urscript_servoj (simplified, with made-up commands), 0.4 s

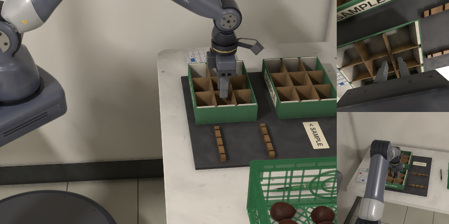R joints 39 58 66 0 56 1, 493 -347 804, 0 0 -100, -64 -77 0, 30. Torso joints 469. Camera -468 -1176 1659, 54 59 -59, 72 -69 -2
servoj([0.6761, 1.0147, 1.1515, -0.0003, 0.9783, 0.0209])
rq_move(185)
set_torso([0.469])

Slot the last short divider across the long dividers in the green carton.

servoj([0.6790, 0.8552, 1.2009, 0.0001, 1.0889, 0.0180])
